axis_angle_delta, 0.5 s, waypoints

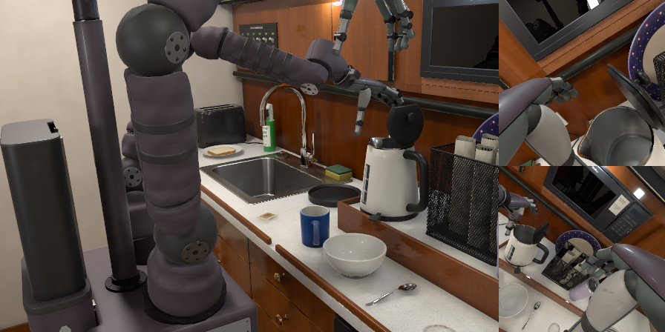R 434 -227 469, 0 0 -100, 100 0 0, 114, tips 15 -24 137, 21 109 141, 4 109 141, -13 110 136, -28 111 118. L 694 37 242, 22 -13 -97, -97 -3 -22, 114, tips 16 35 130, 21 -124 130, 4 -126 128, -12 -126 126, -30 -126 108. Camera -158 -970 526, 40 87 -29, 90 -43 -6

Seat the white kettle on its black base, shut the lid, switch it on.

right position: 0.0 0.0 0.0
left position: 0.2 -1.1 -1.3; rotation: -0.46 -0.88 0.12 0.4; thumb: 0.0 0.5 -0.2; index: 0.0 -0.1 0.1; middle: 0.0 0.1 0.2; ring: 0.0 0.0 0.0; little: 0.0 -0.1 -0.1
